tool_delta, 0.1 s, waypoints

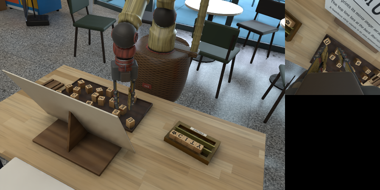R -33 558 706, 1 100 0, -98 1 -18, 37. Base. Camera 668, 4 59 81, 100 -7 0

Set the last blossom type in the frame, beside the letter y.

R430596508499499533500 B500501501
